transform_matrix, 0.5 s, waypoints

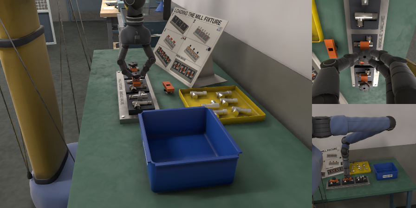R 429 -325 96, -1 0 -100, -100 -9 1, 28, tips 0 -26 176, 15 26 177, -15 24 177. Base. Camera 485 -1256 456, 2 88 -47, 100 -2 0
matrix: 0.086 -0.996 -0.007 0.429 -0.996 -0.086 0.002 -0.325 -0.002 0.007 -1.000 0.096; gripper: 0.028; thumb: 0.000 -0.026 0.176; index: 0.015 0.026 0.177; middle: -0.015 0.024 0.177
base: 0.000 0.000 0.000

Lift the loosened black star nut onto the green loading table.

matrix: 0.874 -0.486 -0.006 0.429 -0.486 -0.874 0.000 -0.326 -0.005 0.003 -1.000 0.097; gripper: 0.014; thumb: 0.000 -0.008 0.170; index: 0.015 0.014 0.173; middle: -0.015 0.014 0.174
